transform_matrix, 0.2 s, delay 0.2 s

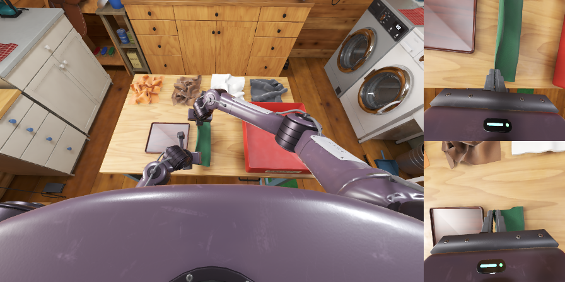R 578 75 70, 36 19 -91, 3 -98 -20, 6. L 363 82 71, 33 -18 -93, -3 -98 18, 2. Base. Head 0 63. Camera 118 1 736, 45 0 -89, 0 -100 0
right matrix: 0.931 0.030 0.363 0.578 -0.044 -0.980 0.193 0.075 0.362 -0.195 -0.912 0.070; gripper: 0.006
left matrix: 0.943 -0.028 0.331 0.363 0.033 -0.984 -0.176 0.082 0.331 0.177 -0.927 0.071; gripper: 0.002
base: 0.000 0.000 0.000
head: -0.001 1.100

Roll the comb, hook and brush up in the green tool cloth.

right matrix: 0.927 0.033 0.374 0.578 -0.048 -0.978 0.205 0.083 0.373 -0.208 -0.904 0.049; gripper: 0.005
left matrix: 0.943 -0.037 0.329 0.364 0.027 -0.982 -0.189 0.091 0.330 0.188 -0.925 0.050; gripper: 0.003
